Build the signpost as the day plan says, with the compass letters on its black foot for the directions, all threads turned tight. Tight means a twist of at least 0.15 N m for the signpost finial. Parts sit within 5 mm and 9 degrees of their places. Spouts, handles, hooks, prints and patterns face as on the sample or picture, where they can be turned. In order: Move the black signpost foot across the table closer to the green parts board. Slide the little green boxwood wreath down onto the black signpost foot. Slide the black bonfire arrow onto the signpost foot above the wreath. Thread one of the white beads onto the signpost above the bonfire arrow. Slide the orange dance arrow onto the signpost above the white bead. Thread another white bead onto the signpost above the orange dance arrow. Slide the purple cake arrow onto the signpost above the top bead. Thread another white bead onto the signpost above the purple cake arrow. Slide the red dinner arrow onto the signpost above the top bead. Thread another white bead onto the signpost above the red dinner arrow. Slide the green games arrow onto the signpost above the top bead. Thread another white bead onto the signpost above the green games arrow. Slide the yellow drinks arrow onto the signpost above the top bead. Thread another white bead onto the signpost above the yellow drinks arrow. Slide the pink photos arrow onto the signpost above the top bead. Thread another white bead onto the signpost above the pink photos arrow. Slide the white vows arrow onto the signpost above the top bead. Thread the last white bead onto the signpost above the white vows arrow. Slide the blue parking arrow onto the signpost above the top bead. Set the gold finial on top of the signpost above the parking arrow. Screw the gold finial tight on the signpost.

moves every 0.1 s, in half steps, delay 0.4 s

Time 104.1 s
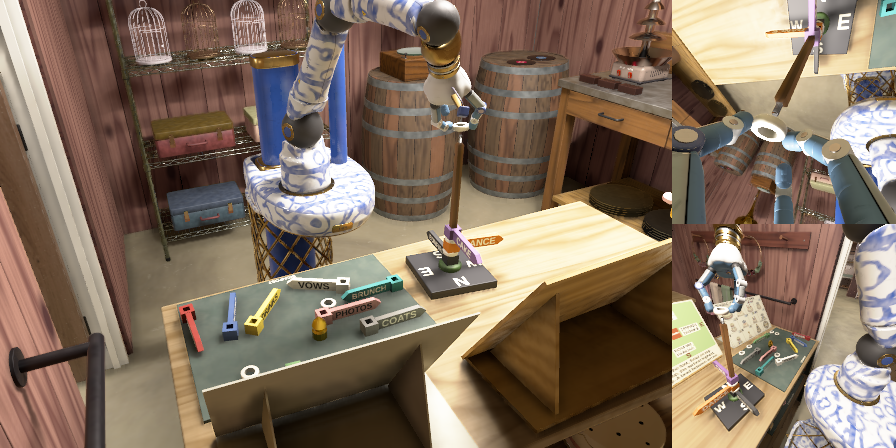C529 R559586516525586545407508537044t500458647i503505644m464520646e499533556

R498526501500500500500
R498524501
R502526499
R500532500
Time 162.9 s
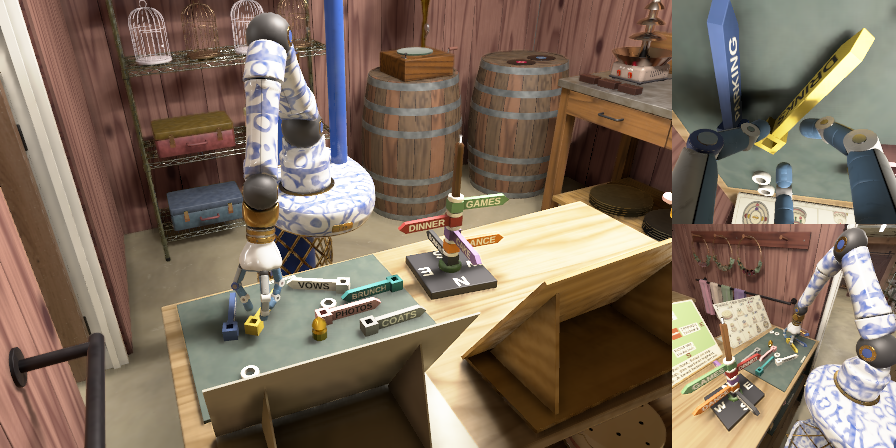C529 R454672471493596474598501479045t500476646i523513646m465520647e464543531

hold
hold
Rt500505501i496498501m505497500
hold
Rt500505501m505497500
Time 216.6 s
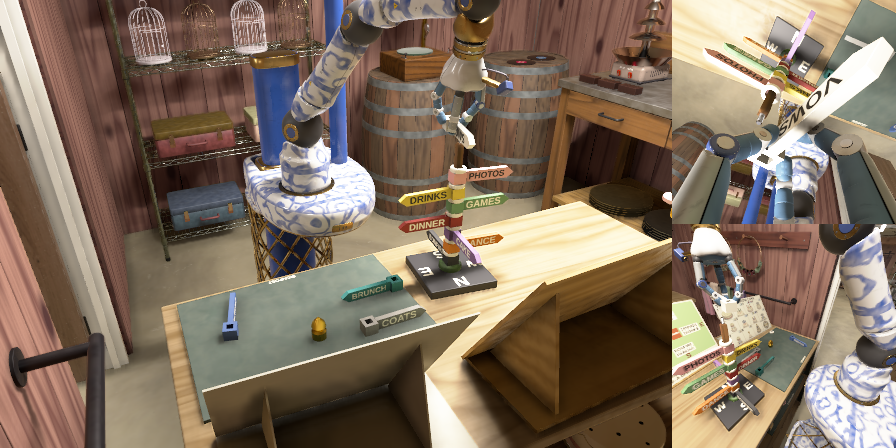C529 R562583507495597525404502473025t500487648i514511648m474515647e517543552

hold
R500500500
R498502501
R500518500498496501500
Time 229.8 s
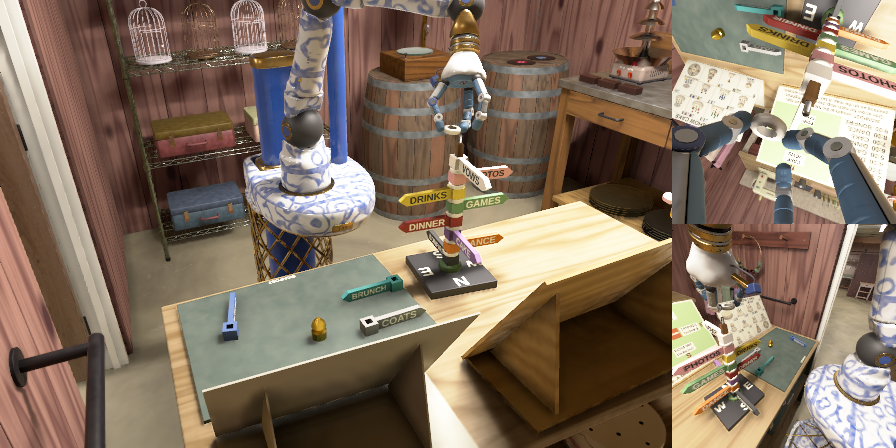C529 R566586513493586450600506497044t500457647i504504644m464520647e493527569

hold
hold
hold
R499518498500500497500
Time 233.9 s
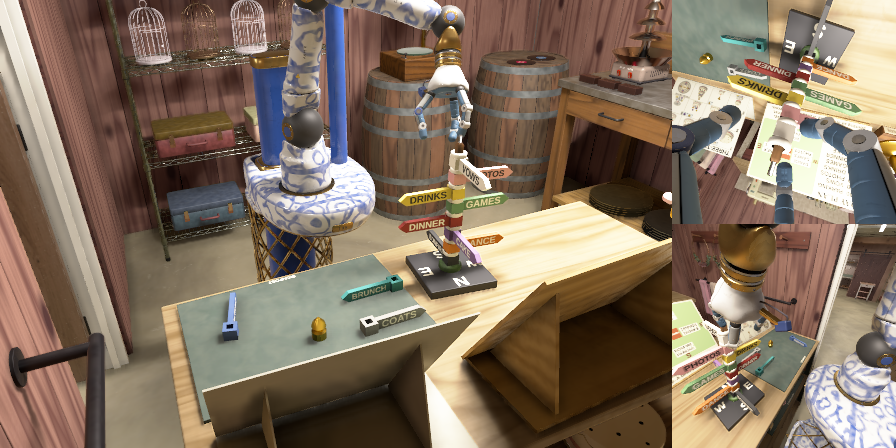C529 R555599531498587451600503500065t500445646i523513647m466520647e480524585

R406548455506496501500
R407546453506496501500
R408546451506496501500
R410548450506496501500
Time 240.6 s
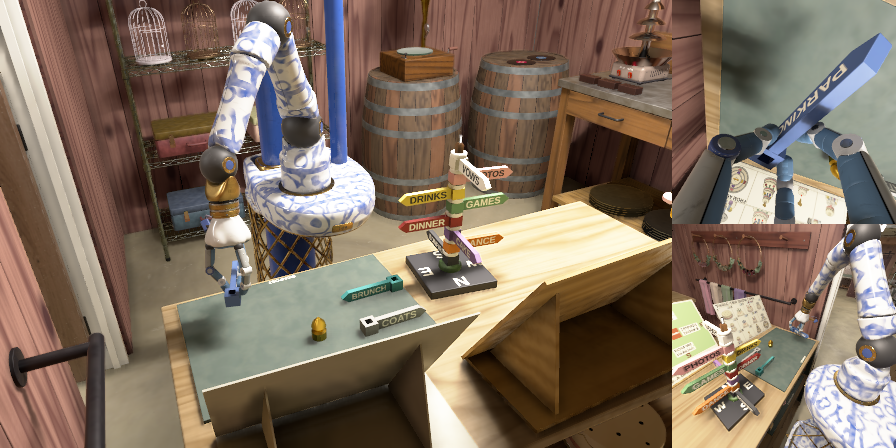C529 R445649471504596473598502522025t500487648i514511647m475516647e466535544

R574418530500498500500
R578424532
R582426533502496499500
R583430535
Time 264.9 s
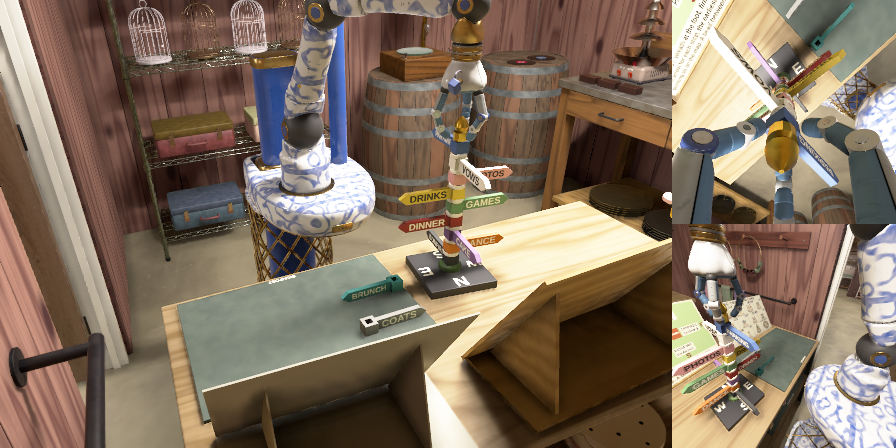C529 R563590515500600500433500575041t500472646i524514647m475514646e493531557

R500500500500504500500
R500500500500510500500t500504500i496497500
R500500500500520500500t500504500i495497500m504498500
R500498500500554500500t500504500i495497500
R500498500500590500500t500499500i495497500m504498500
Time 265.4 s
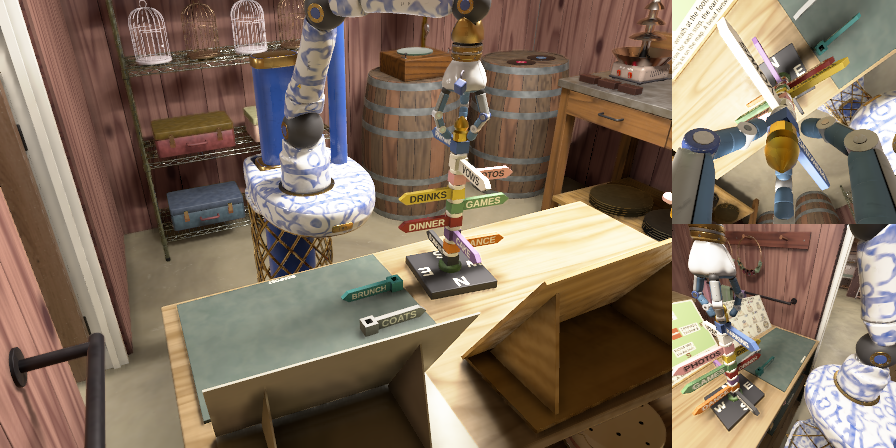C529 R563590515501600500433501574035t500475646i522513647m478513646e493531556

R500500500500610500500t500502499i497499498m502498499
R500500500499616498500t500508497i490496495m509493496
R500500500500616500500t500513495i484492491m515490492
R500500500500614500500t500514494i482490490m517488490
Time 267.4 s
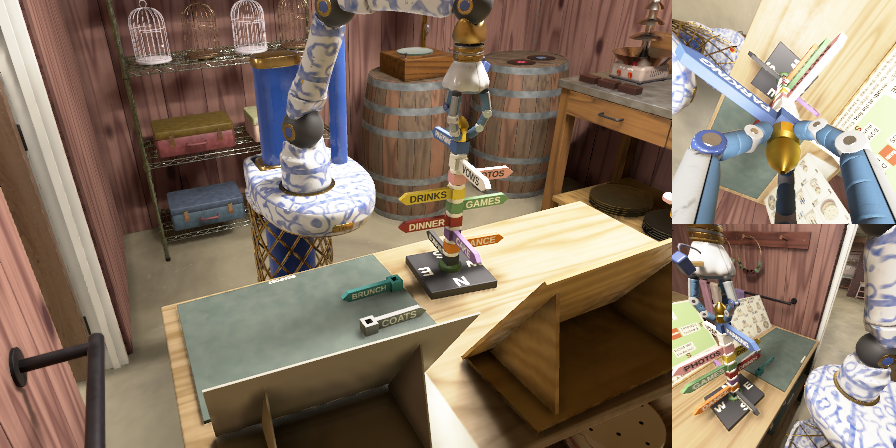C529 R564590515501600500521500402026t500479646i518509646m483513646e499530563

R496498501500614500500
R496500501498616501500
R497500503501616502500t500513494i481494490m514488491
R497500503501616502500
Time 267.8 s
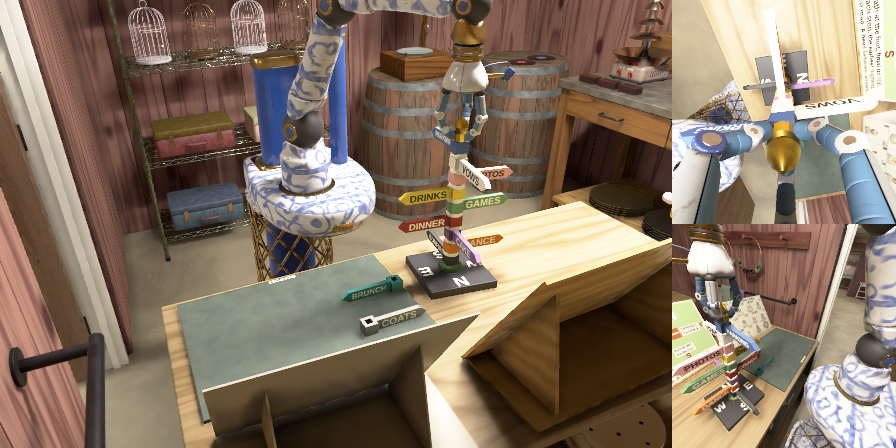C529 R564590515501600501442501418025t500479646i518508646m483513646e500530565

R497500503500616500500
R497498503498608501500
R500498503500568500500
R500498503500528500500
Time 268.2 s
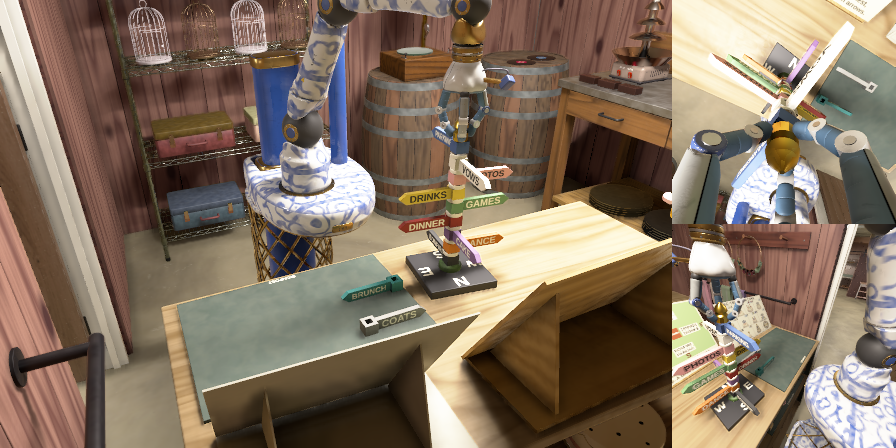C529 R564591514501600501401501487025t500479646i517509646m482512646e501530566

hold
Ri482493491m516489491
Rt500510496i487495494m513492494
R500498503501496502500t500503499i495498498m504497498
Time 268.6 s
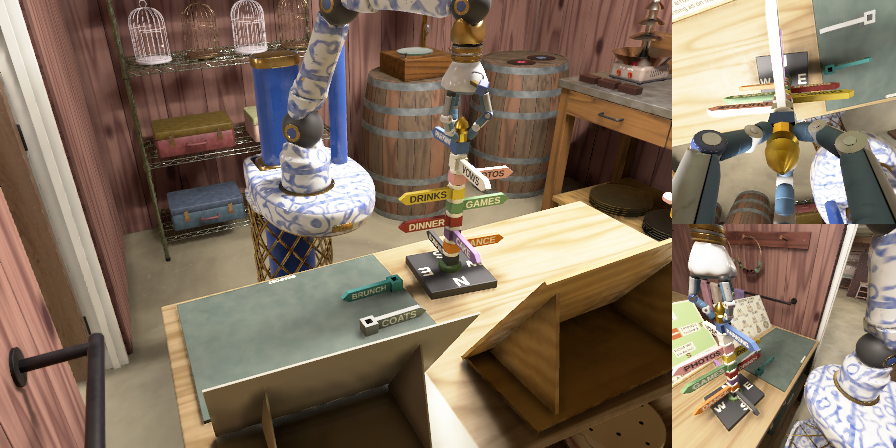C529 R564591514501600500408501538025t500479646i516509646m482512646e501530567

R500498503501494502500t500499500i501500500m499500500
R500500503500490500500t500499500i501501500m499501500
R500500503500480500500t500498500i501501500m499501500
R500500503500444500500t500498500i501501500m498501500
R500500500500408500500t500497500i502502500m497501500
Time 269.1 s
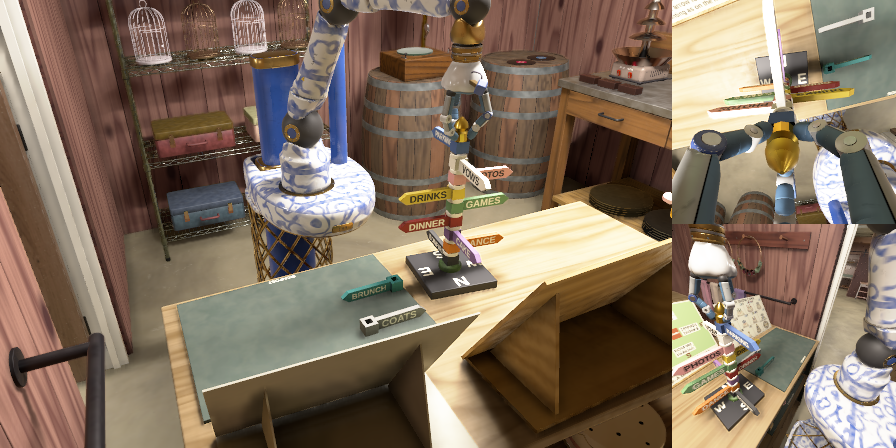C529 R564590515501600500407501538027t500478646i517509646m481512646e501530567

R500498500500390500500i502501499m498501500
R499498498500386500500t500499500
R500500500500384500500i503502500m499500500
R500500500500384500500
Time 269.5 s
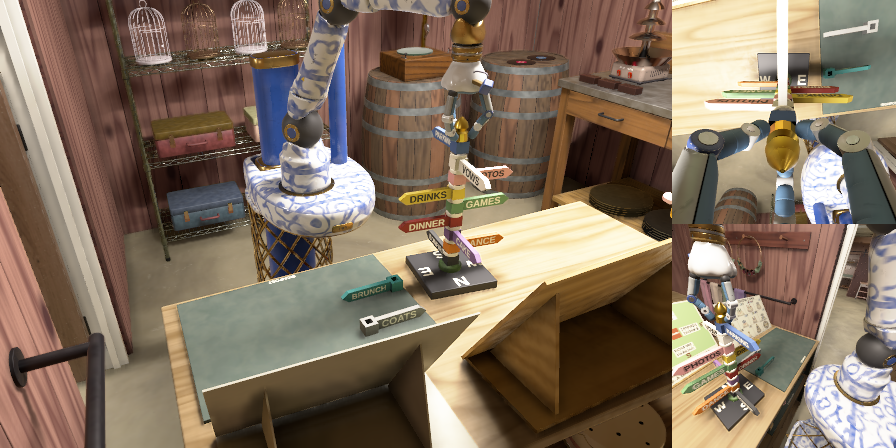C529 R564591515501600500401501510032t500475646i520512647m479513646e501530567

R500500500501386502500t500499500m499500500
R500500500501386502500m499500500
R500500500502386499500i501500500
R499500498502386499500
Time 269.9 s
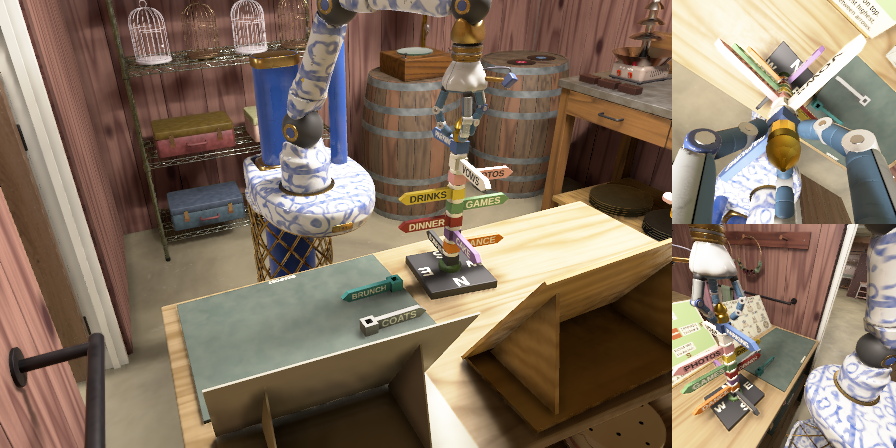C529 R564590515501600500425501434036t500474647i522513646m478514646e500530565

R499498498500386500500
R500500500500386500500
R500500500500384500500
R500500500500384500500
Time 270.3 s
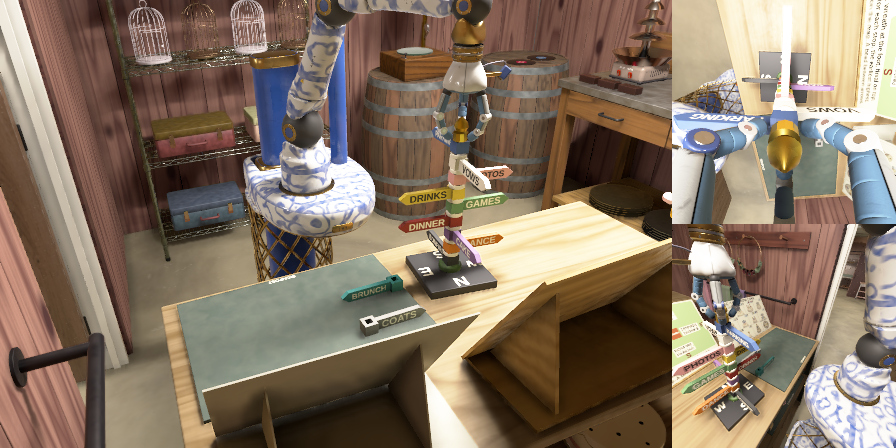C529 R564590515501600500497500400039t500473647i523514646m477514646e499530564

R500498500501386502500
R500500500501386502500
R500500500500384500500
R498500501500384500500
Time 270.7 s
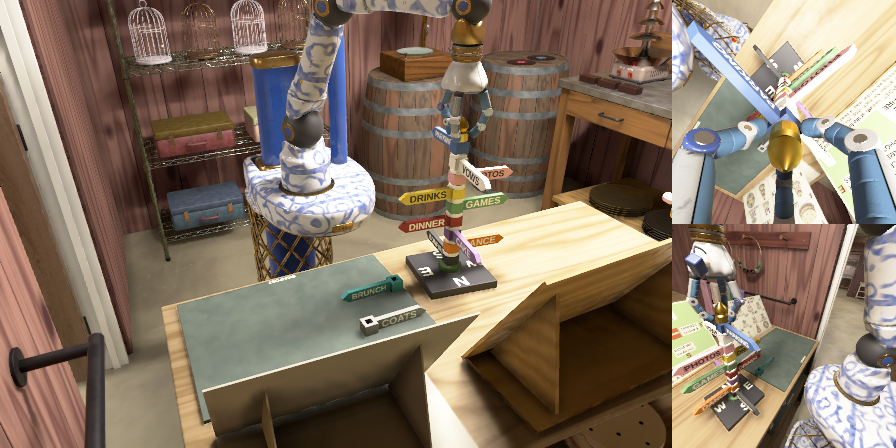C529 R564590515501600500572499430039t500473647i524513646m477514646e497530562

R498498501500384500500
R500500500500386500500
R500500500500386500500
R500500500500384500500
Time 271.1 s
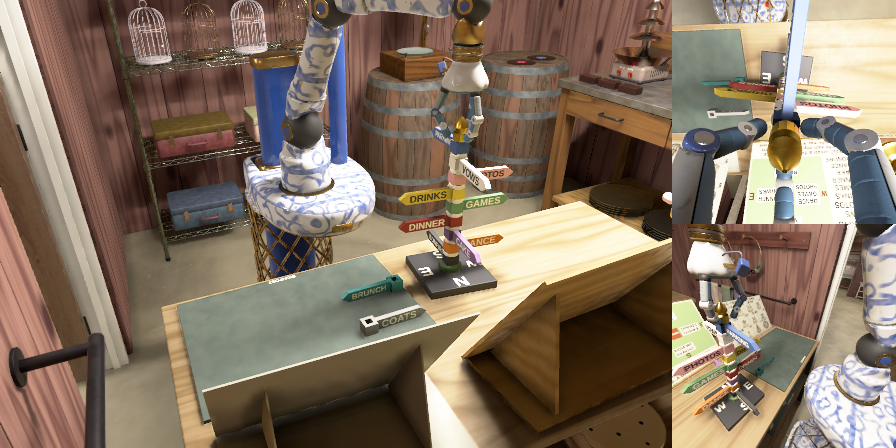C529 R564590515500600500600500505039t500473647i524513646m477514646e496530561

R500500500500384500500
R500500500500384500500
R500498500500384500500
R499498498500384500500
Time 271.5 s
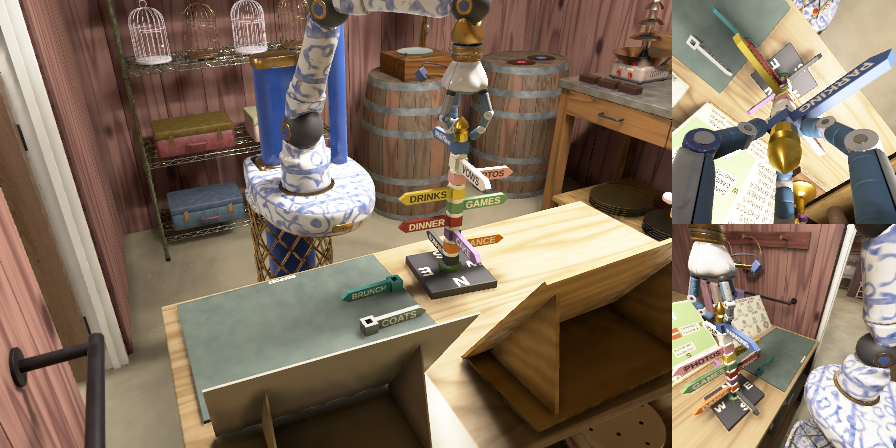C529 R564590515501600499565500576039t500473647i524513646m477514646e495530559

R500500500500386500500e499500496
R500500500500394500500
R500500500500432500500
hold
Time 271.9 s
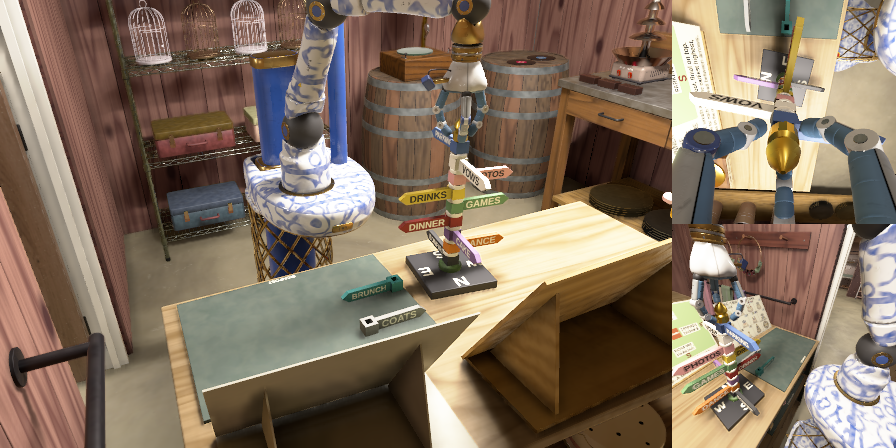C529 R564590515501600500487501599039t500473647i524513646m477514646e494531557

R500500500500496500500
hold
Rt500503500i498499500m502499500
R500498500500502500500t500505500i496498500m504497500
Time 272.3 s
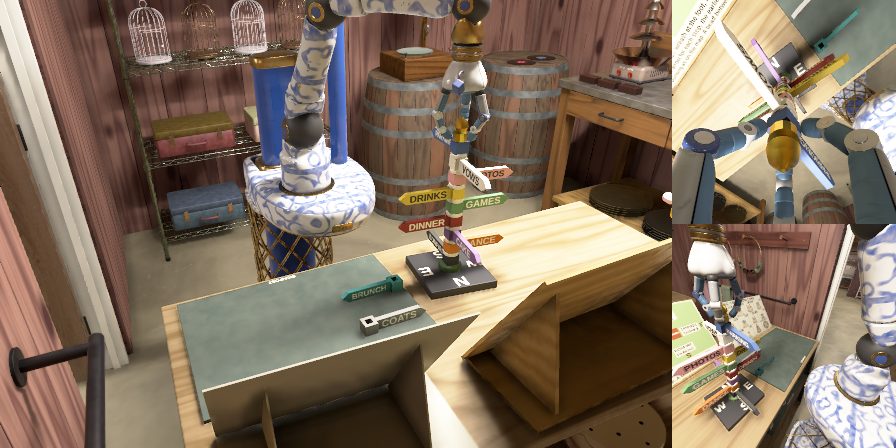C529 R564590515501600500432501574039t500473647i524513646m477514646e494531557

R500498500500504500500t500505500
R498500501500508500500t500505500i496498500m504497500
R497500500500520500500t500505500i496498500m504498500
R499500498500554500500t500499500i496498500m501500500
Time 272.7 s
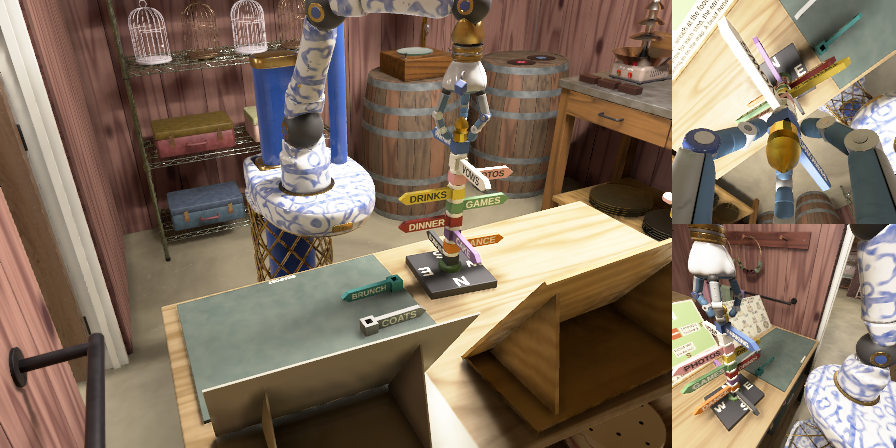C529 R564590515501600500432501573037t500474647i523513646m477513646e494531557

R500500500500592500500t500502499i499499499m502499499
R498500501500610500500t500508497i493496496m508494496
R500500500500616500500t500513494i486493493m515490492
R500500500500614500500t500516493i482492491m518488490
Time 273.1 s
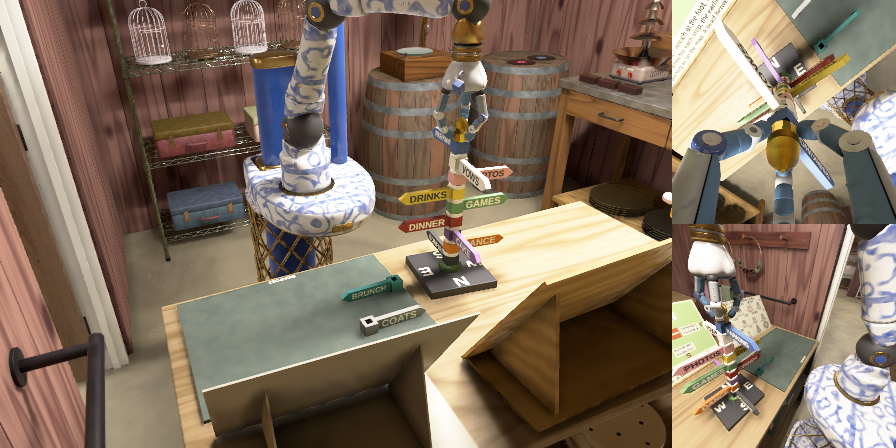C529 R564590515501600500441501581029t500478647i519511647m480511647e494531557

R500500500500614500500
R500498500500616500500t500514494
R500498500500614500500m517487490
R500500500500614500500
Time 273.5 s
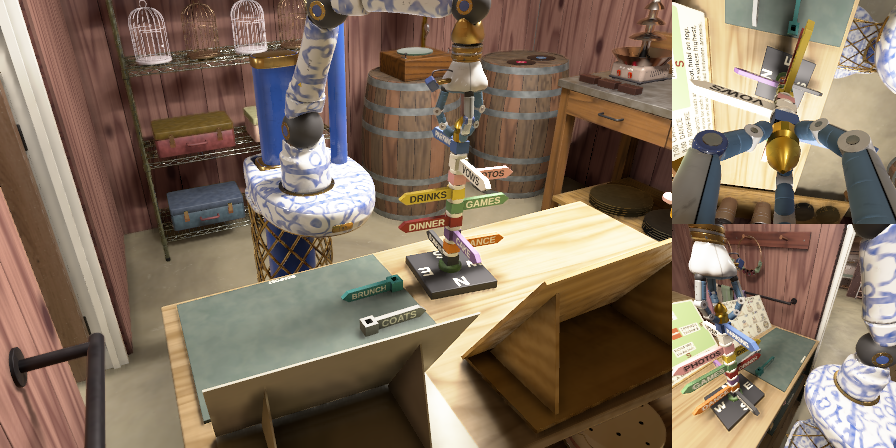C529 R564590515501600500515500599026t500479646i518510646m482512646e495530559

R500500500500616500500
R499498498500614500500
R499498498500616500500
R499500498500614500500
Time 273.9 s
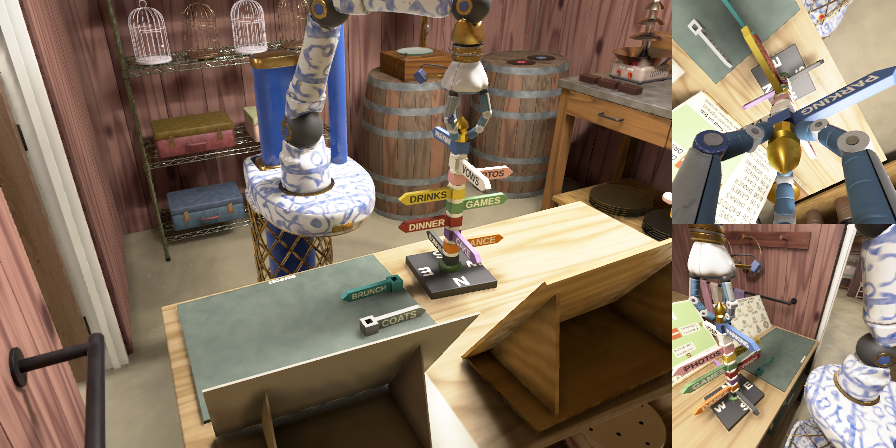C529 R564590515501600500583499556026t500480646i518510646m482512646e496530561

R499500498500616500500
R499498498500614500500
R499498498500616500500
R497500500500616500500
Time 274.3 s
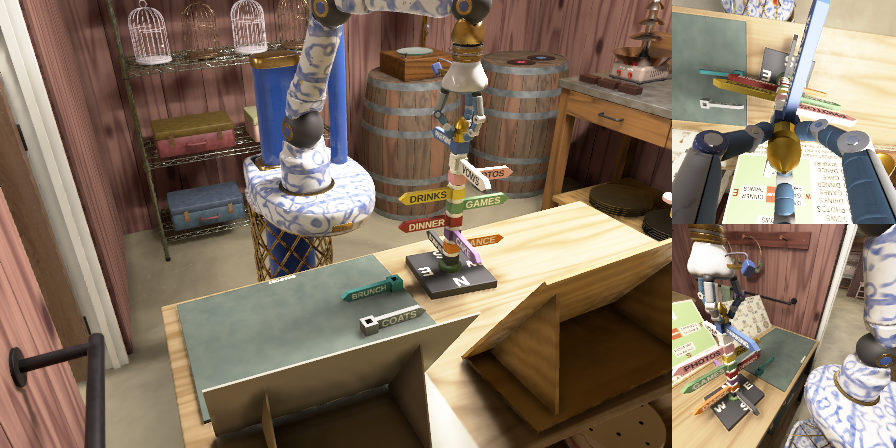C529 R564591515501600500597499477026t500480646i518510646m482511646e497530562

R497500500500614500500
R497498500500614500500
R497500500500616500500
R497500500500614500500
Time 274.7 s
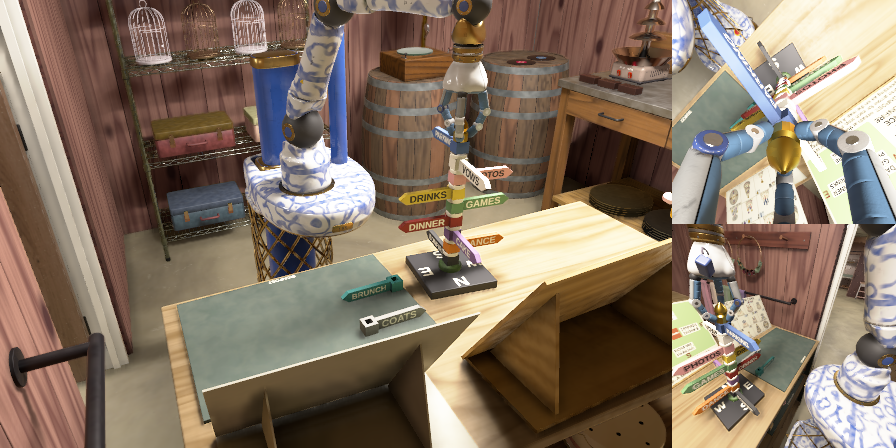C529 R564591515501600500549500413026t500480646i518510646m482511646e498530563

R497498500500614500500
R497500500500616500500i482493492m516486491
R496500501500616500500
R496500501500614500500
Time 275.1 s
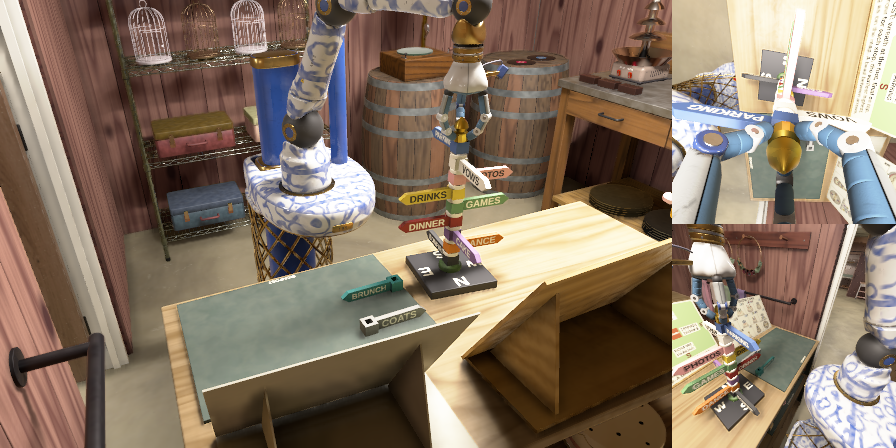C529 R564591515501600500470501405026t500480646i518510646m482511646e500530565

R497500503500616500500
R498500501501616502500
R498500501501608502500
R498500501500568500500
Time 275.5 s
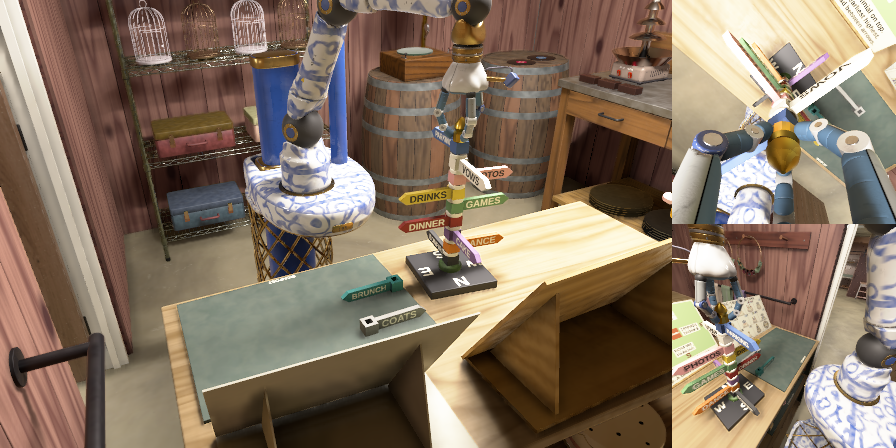C529 R564591515501600500409501458026t500479646i518510646m481510646e500530566

hold
Ri484493492m518488490
R500500503
Rt500511495i488495494m514491493
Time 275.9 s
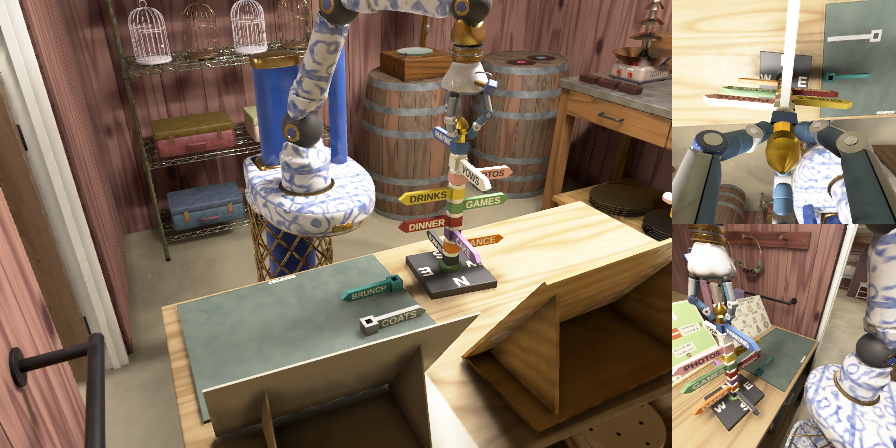C529 R564591515501600500406501533026t500479646i517510646m481510646e501530567

Rt500504498i496498498m505497498
R500500503500496500500t500499500i501500500m499500500
R500500503500490500500t500499500i501501500m499501500
R498500501500480500500t500499500i501501500m498501500
R500500500500446500500t500498500i501501500m498501500
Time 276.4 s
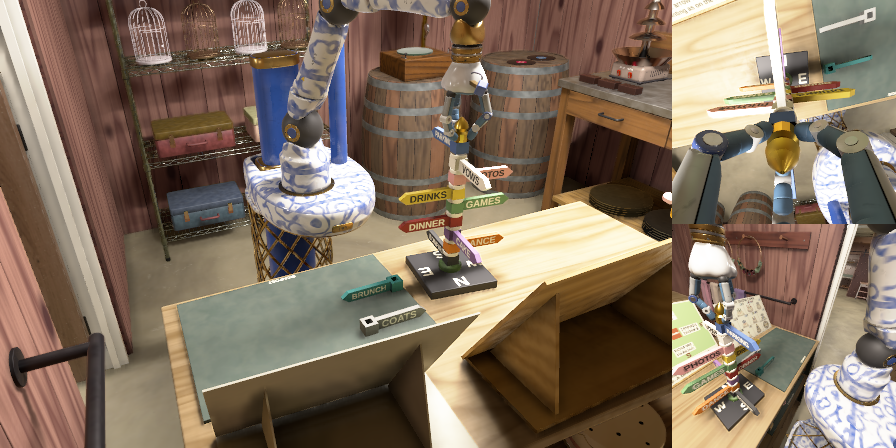C529 R564591515501600500407501538027t500479647i517510646m481510646e501530567

R500500500500410500500t500497500i503502500m497502500
R500500500500390500500t500497500i502501500m498501500
R500498500498386501500
R500498500498384501500i501501500m500501500
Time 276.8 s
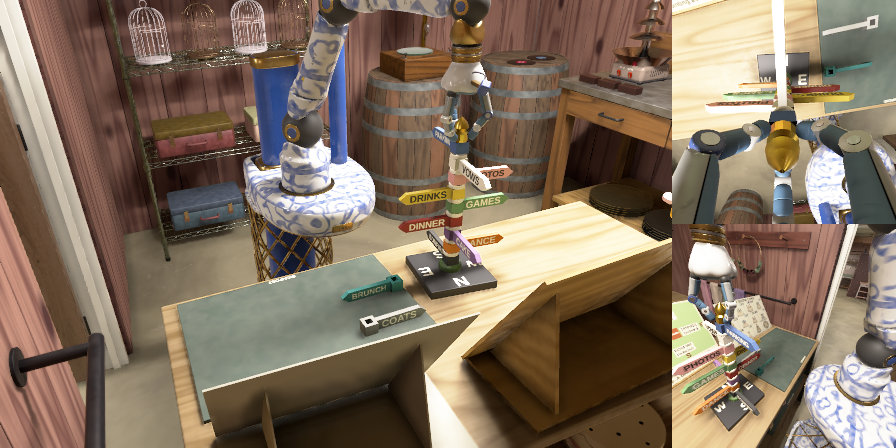C529 R564591515501600500402501519031t500476647i519511646m478511647e501530567

R500500500500386500500i502501500
R500500500500386500500
R500500500500384500500
R500498500500386500500
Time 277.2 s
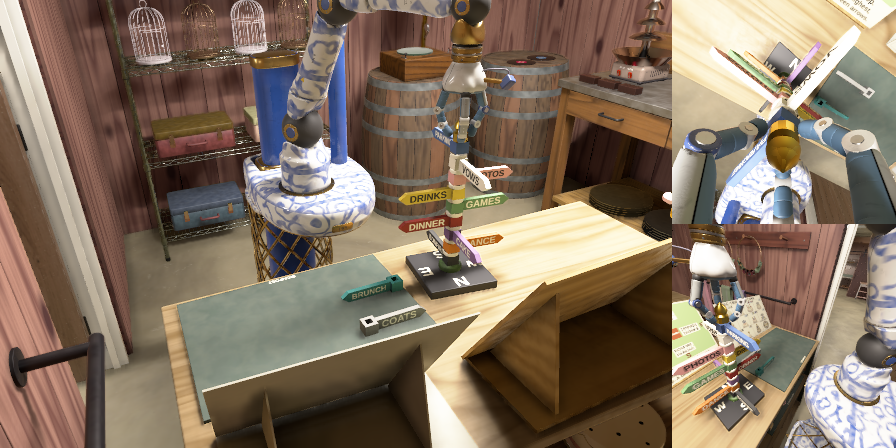C529 R564591515501600500418500442036t500473647i521513646m477512647e500530566

R499498498501386502500
R498500501501386502500
R500500500500386500500
R500500500500386500500
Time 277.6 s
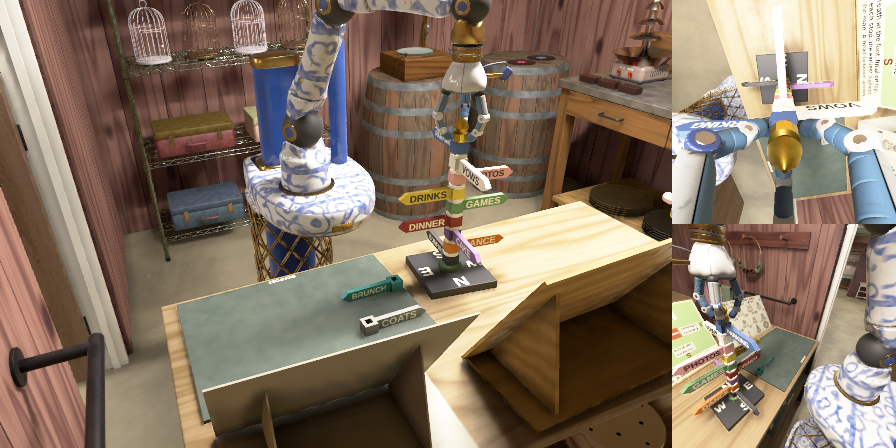C529 R564591515501600500487500401038t500473647i523513646m477513647e499530564

R500500500500386500500
R500500500500384500500
R500500500500384500500
R500500500500384500500
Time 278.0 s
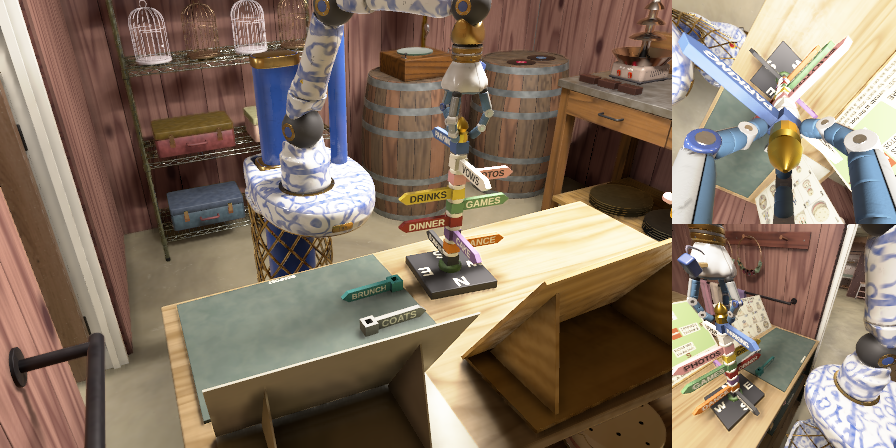C529 R564591515501600500563499422038t500473647i523513646m477513647e498530563

R500500500500384500500
R499500498500384500500
R498498501501386502500
R500498500500386500500
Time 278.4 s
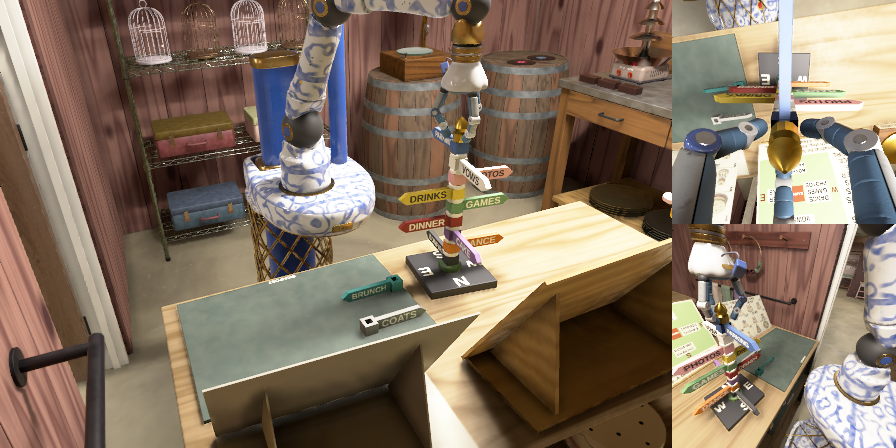C529 R564591515501600500600499494038t500473647i523513646m477513647e497530562

R500500500500386500500
R500500500500384500500
R500500500500384500500
R500500500500386500500
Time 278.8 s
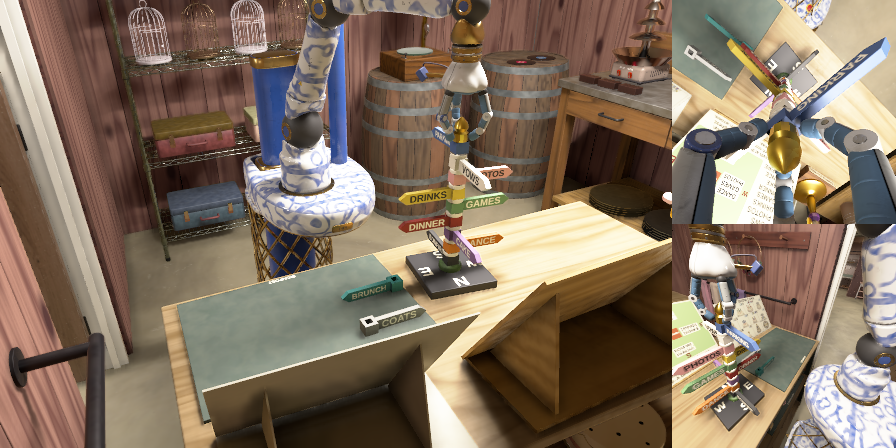C529 R564590515501600500572499569038t500473647i523513646m477513647e496530560

R498500501499384498500
R500498500499386498500
R500498500500394500500
R500500500500432500500
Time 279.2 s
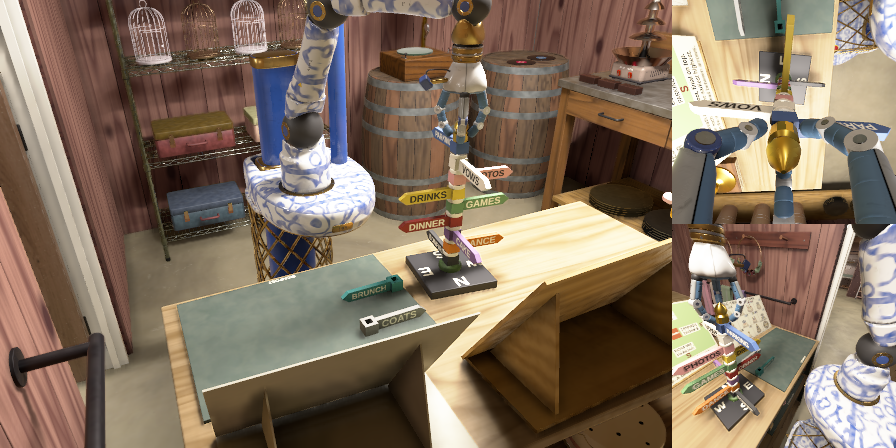C529 R564591515501600500497500600038t500473647i523513646m477513647e495531558

R500500500500472500500
hold
R500500500500500500500
R500500500
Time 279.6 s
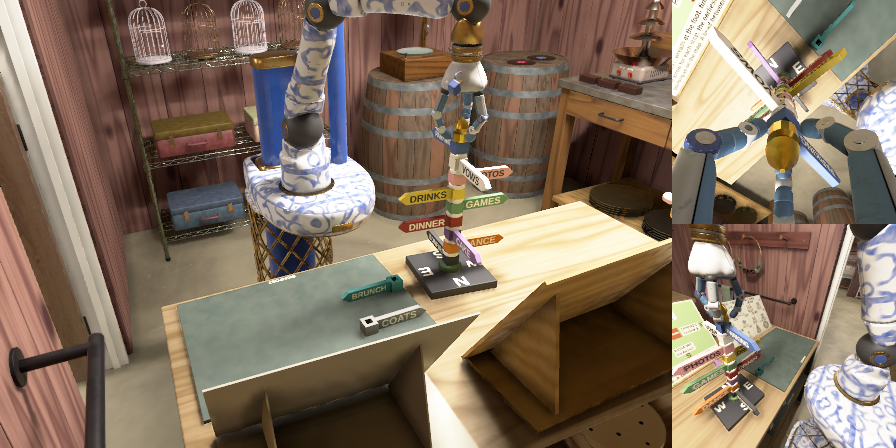C529 R564591515501600500434501575038t500473647i523513646m477513647e493531556

Rt500504500i498499500m503499500
R500500500500502500500t500506500i496498500m505498500
R500500500500504500500t500506500
R500500500500510500500i496498500m505497500
R498500501500520500500t500500499i496498500m500499499
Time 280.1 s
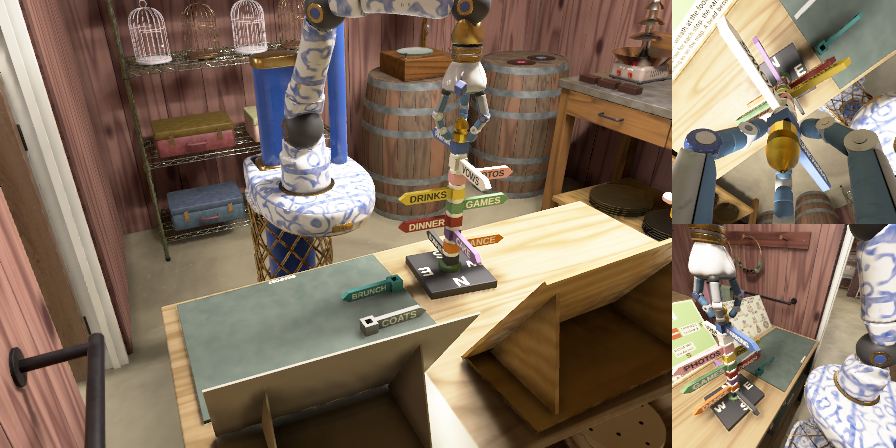C529 R564590515501600500432501573037t500474647i523513646m477513647e493531556

R498500501500556500500i499499500m500500499
R500500500500594500500t500508497i494497497m507495497
R500500500500614500500t500514495i488494494m514491494
R500498500500620500500t500517493i483491491m518488490
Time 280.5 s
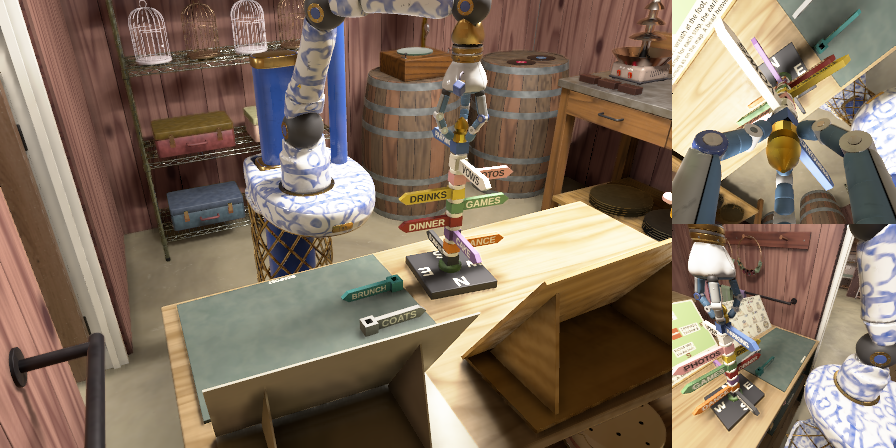C529 R564591515501600500438501578029t500477647i519511647m481512647e493531556

R500498500500618500500
R498498501500620500500
R498498501500618500500m517487491
R498498501500620500500
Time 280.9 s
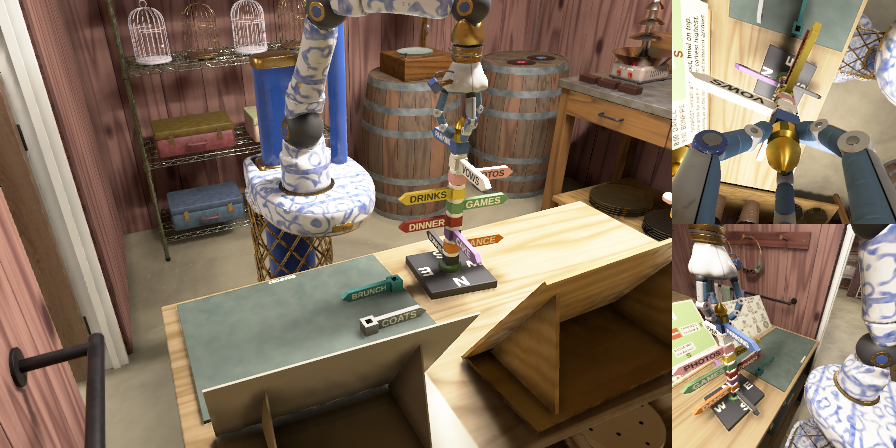C529 R564591515501600500507500600026t500479646i518510646m483512646e494531558

R500498500500620500500
R500498500500620500500
R497498500502620499500
R497498500502620499500m516486490
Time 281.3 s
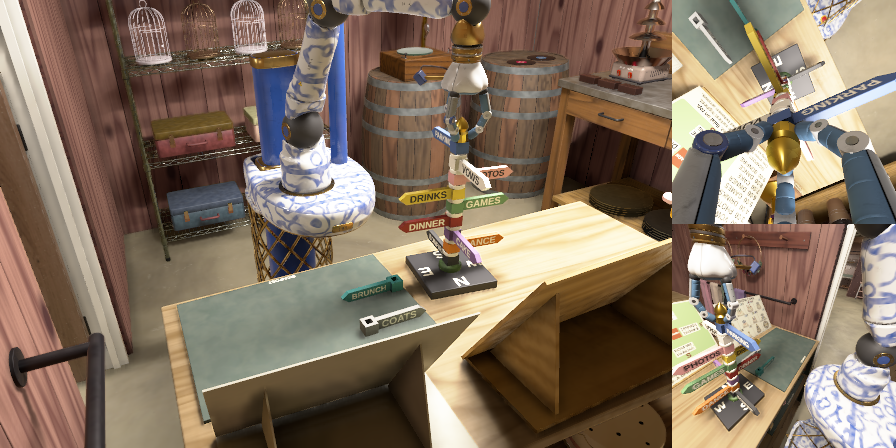C529 R564591515501600500580499560026t500479646i518510646m483512646e496530560

R498498501500618500500
R498498501501620502500
R497498500500620500500
R497500500500618500500
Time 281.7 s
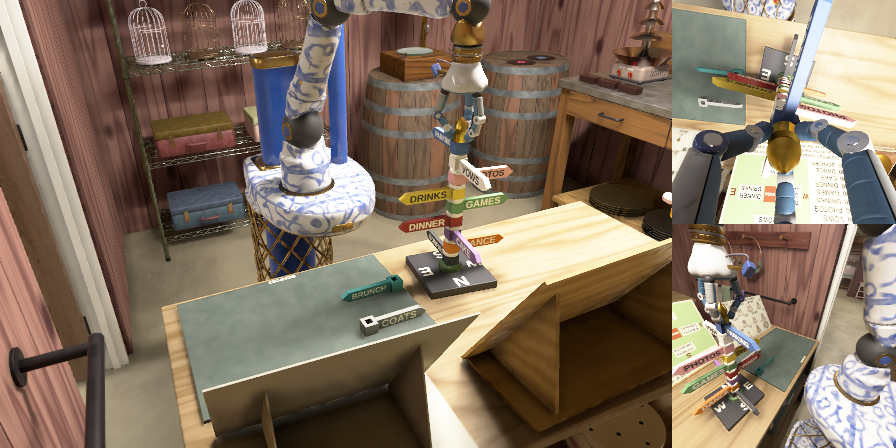C529 R564591515501600500598499480026t500479646i518510646m483512647e497530562

R497498500500618500500
R497498500500620500500
R498498501500620500500
R498498501500620500500
